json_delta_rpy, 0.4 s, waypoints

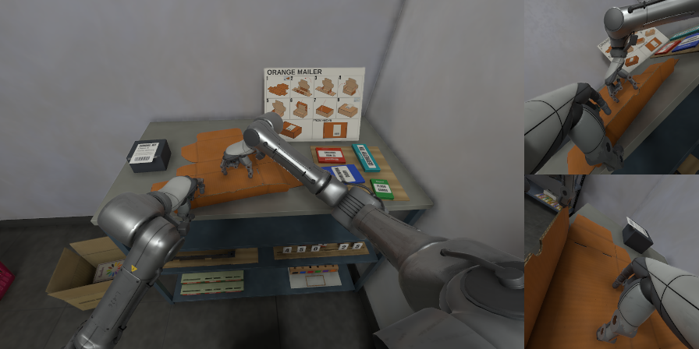R 709 -129 858, 2 0 -100, 50 86 1, 53, tips 11 3 134, 14 96 135, 7 47 78, -11 44 69. L 561 19 921, 27 -19 -94, -81 49 -33, 40, tips 13 -12 129, 16 -90 131, 6 -47 80, -11 -43 72. Base. Head -19 44. Camera 128 -27 1409, 69 -24 -69, -32 -95 0

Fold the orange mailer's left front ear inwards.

{"right": {"position": {"x": -2.5, "y": -0.6, "z": -19.8}, "rotation": {"roll": 0.1, "pitch": 0.9, "yaw": 0.1}, "grip": 0.54, "thumb": {"thumb_x": 0.0, "thumb_y": -1.0, "thumb_z": 0.1}, "index": {"index_x": 2.0, "index_y": 3.9, "index_z": 0.1}, "middle": {"middle_x": 0.0, "middle_y": 0.0, "middle_z": 0.1}, "ring": {"ring_x": 0.0, "ring_y": 0.0, "ring_z": 1.0}}, "left": {"position": {"x": -21.4, "y": 58.9, "z": 9.3}, "rotation": {"roll": 7.8, "pitch": 10.8, "yaw": 12.1}, "thumb": {"thumb_x": 0.1, "thumb_y": 0.0, "thumb_z": -0.1}, "index": {"index_x": -0.2, "index_y": -0.2, "index_z": 0.5}, "middle": {"middle_x": 0.0, "middle_y": -0.4, "middle_z": 0.0}, "ring": {"ring_x": 0.5, "ring_y": 0.1, "ring_z": -0.2}}, "head": {"pan": 0.1, "tilt": 0.0}}
